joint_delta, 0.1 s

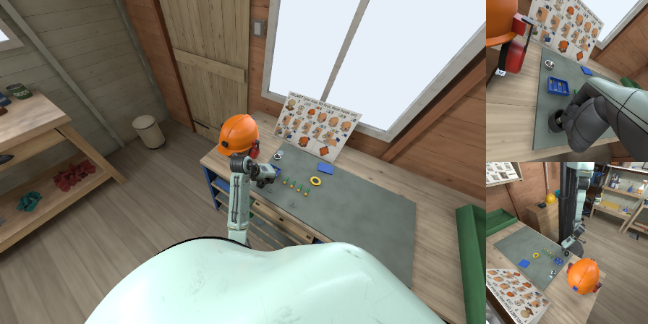R joints 39 10 116 -33 -104 48, 392 -381 65, 1 0 -100, -20 -98 0, 0, tips 27 53 96, 23 57 149, 8 52 90, -14 48 80. Torso joints 586. Base. Head -36 52. Camera 91 -44 780, 50 -36 -78, -59 -81 0

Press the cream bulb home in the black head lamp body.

R496493488501513511500t501500501i500501501m500500500r500500501 B500500500 E501500
